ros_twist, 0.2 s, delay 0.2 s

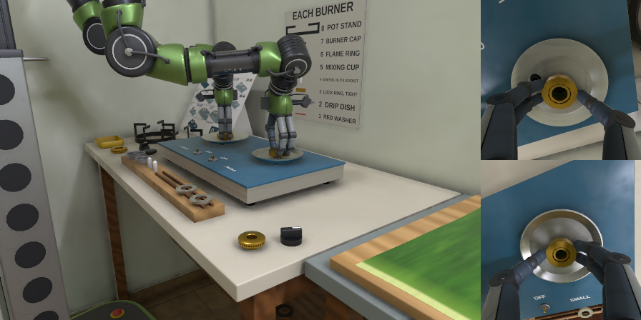R 422 -396 908, 0 0 -100, -40 -91 0, 42, tips 0 -31 146, 12 28 147, -12 29 147. L 472 -129 907, -1 1 -100, 63 78 0, 48, tips 0 32 145, 12 -33 146, -12 -33 147. Base. Camera -264 -991 1131, 65 71 -27, 73 -69 -3

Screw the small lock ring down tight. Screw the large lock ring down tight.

right_twist: {linear: {x: 0.000, y: -0.002, z: -0.001}, angular: {x: 0.00, y: 0.01, z: -2.03}}
right_gripper: {position: 0.023}
right_thumb: {thumb_x: 0.000, thumb_y: 0.011, thumb_z: -0.003}
right_index: {index_x: 0.000, index_y: -0.008, index_z: -0.003}
right_middle: {middle_x: 0.000, middle_y: -0.007, middle_z: -0.003}
left_twist: {linear: {x: -0.002, y: -0.003, z: -0.001}, angular: {x: 0.01, y: 0.01, z: -2.01}}
left_gripper: {position: 0.032}
left_thumb: {thumb_x: 0.000, thumb_y: 0.000, thumb_z: 0.000}
left_index: {index_x: 0.000, index_y: 0.007, index_z: -0.001}
left_middle: {middle_x: 0.000, middle_y: 0.007, middle_z: -0.001}
cmd_vel: {linear: {x: 0.000, y: 0.000}, angular: {z: 0.00}}
